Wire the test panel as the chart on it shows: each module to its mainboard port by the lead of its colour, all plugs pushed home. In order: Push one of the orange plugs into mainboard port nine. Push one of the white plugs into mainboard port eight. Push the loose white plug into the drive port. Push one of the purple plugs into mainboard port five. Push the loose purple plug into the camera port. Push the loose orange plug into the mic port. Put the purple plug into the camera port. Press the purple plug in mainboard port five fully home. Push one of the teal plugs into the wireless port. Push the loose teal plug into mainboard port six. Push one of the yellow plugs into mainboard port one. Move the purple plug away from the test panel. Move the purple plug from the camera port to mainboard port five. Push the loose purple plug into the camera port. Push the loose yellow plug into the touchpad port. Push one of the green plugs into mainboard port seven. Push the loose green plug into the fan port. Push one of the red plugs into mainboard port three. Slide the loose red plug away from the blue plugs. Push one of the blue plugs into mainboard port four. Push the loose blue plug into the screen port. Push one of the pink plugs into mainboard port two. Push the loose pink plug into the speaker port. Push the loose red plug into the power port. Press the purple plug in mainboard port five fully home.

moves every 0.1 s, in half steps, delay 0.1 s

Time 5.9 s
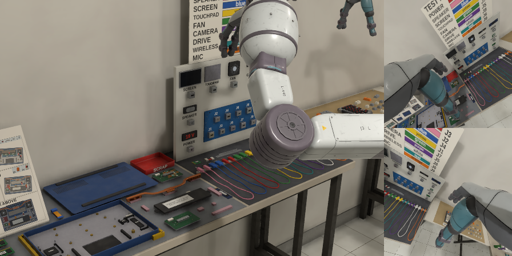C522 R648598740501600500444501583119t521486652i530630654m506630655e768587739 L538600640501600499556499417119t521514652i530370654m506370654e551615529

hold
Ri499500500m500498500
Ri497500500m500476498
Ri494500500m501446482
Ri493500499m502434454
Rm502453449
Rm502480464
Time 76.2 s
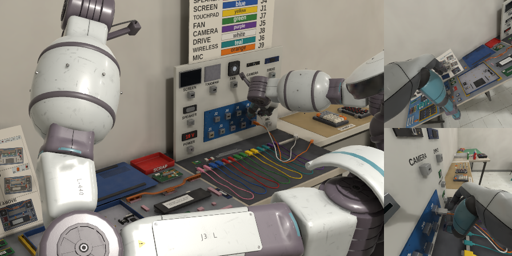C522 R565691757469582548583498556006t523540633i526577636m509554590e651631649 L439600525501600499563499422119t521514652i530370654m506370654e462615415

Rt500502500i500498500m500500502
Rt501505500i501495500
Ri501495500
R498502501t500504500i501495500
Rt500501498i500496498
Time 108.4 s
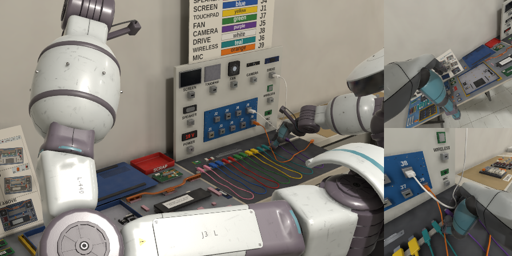C522 R583719751446582518529499596011t524536633i526580635m509554593e686637643 L439600524501600499563499422119t521514652i530370654m506370654e462615414

R500504500
Rt500501500i500499500
Rt500504500i501495500
hold
Ri500495500
Rt499502501i500495500
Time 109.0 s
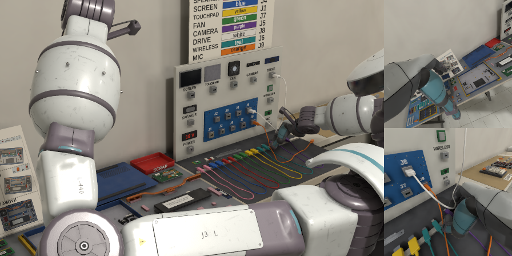C522 R583720751446582518529499596006t525539633i527576635m509554593e685638644 L439600524501600499563499422119t521514652i530370654m506370654e462614414

Ri500495500
Rt499498500i500499500
Rt500504498i501496498m500500498
Rt500508497i501492496m500499496
Rt501511496i502490495
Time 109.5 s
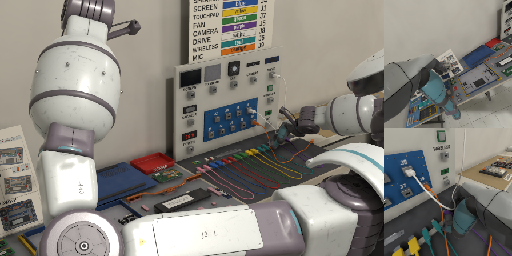C522 R583719751446582518529499596003t525540633i527572635m509554593e685638644 L439600524501600499563499422119t521514652i530370654m506370654e462614414

Rm500500496
Rt501510497i502491496m500500496
Rm500500496
Rm500500496
Rt501510496i502490495m500500496
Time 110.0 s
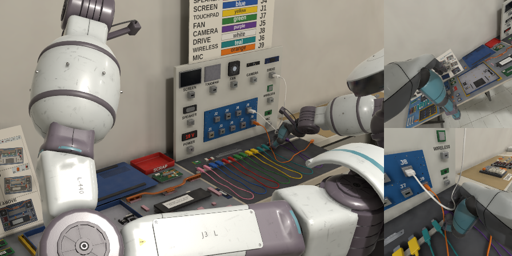C522 R583719751446582518529499596000t525542632i528570635m509553586e685638644 L439600524501600499563499422119t521514652i530370654m506370654e462614414

hold
Rm500500497
hold
Rm500501498
R501500502
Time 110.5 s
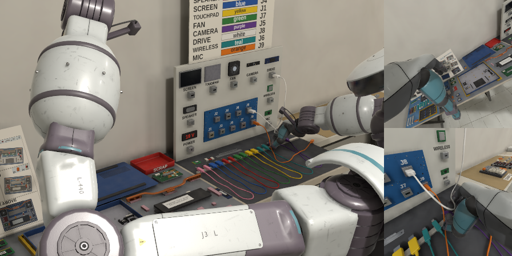C522 R583719751446582518529499596000t524542632i529570636m509554581e685638644 L439600524501600499563499422119t521514652i530370654m506370654e462614414

R501498502i500490495m500502498
R500492500t501508498i500492496
R501486497t501505499i499494497
R505480492t501504499i500495497
R509478488
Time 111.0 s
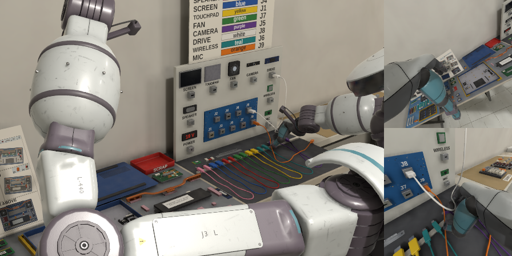C522 R583718751446582518529499596000t523542633i527570636m509556578e687637643 L439600525501600499563499422119t521514652i530370654m506370654e462614414

R512472486500504500500e520482498
R514464480497506499500
R518454475497508499500t501505498i501494497
R522446470500510500500
R525440464500512500500t501506498i501493497
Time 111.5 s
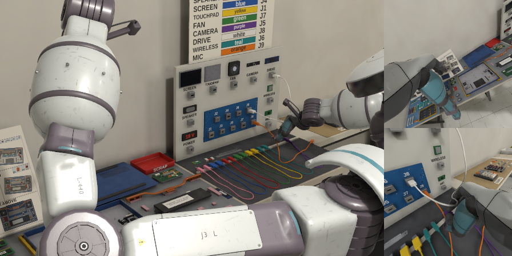C522 R587709747447582520534499594000t523542633i527570636m509556578e693633642 L439600525501600499563499422119t521514652i530370654m506370654e462615414

R525434459497512499500t501507497i501492496e540474485
R518434452497514499500t502508497e537472484
R509436441497514499500t502509497i502491495e529478487
R486452431497516499500t502510496i502490494e513484494
R463470427497516499500e490490506
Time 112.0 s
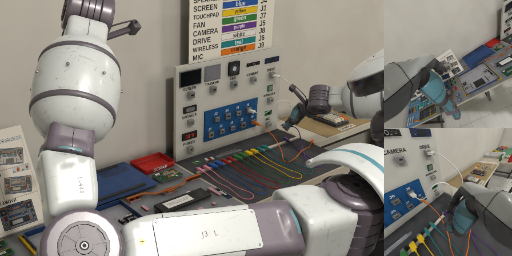C522 R592692734450582526545500589000t523542633i527570636m509556578e704627637 L439600524501600499563499422119t521514652i530370654m506370654e462614414

R434500437499516498500e454500521 Le499502503
R414518459499516498500e419508533
R408536490497516499500e401510537
R412544516497516499500e388516535
R420538537499516498500e391518529
